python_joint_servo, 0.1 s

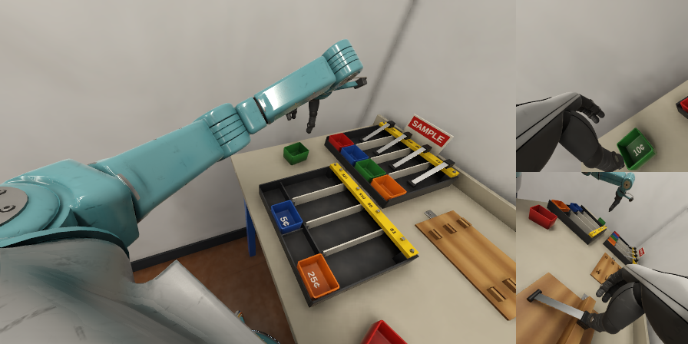R joints 96 95 -93 99 120 -61 -57, 407 -459 107, 1 1 -100, 62 79 1, 33, tips 15 23 124, 21 70 125, 4 71 126. L joints 81 14 -49 62 15 -112 82, 651 251 151, -1 0 -100, -44 -90 0, 71, tips 15 -4 124, 21 -90 125, 4 -90 125. Torso joints 290. Base. Camera 140 47 485, 56 40 -72, 58 -81 0
right.servo_j([1.677, 1.653, -1.627, 1.725, 2.101, -1.069, -0.998])
right.gripper.move(0.033)
right.move_thumb(0.015, 0.023, 0.124)
right.move_index(0.021, 0.070, 0.125)
right.move_middle(0.004, 0.071, 0.126)
left.servo_j([1.410, 0.249, -0.848, 1.077, 0.270, -1.959, 1.436])
left.gripper.move(0.071)
left.move_thumb(0.015, -0.004, 0.124)
left.move_index(0.021, -0.090, 0.125)
left.move_middle(0.004, -0.090, 0.125)
torso.move(0.290)
base.move(0.000, 0.000, 0.000)

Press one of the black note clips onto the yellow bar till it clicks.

right.servo_j([1.675, 1.647, -1.621, 1.671, 2.127, -1.126, -1.090])
left.servo_j([1.411, 0.248, -0.849, 1.076, 0.269, -1.959, 1.436])
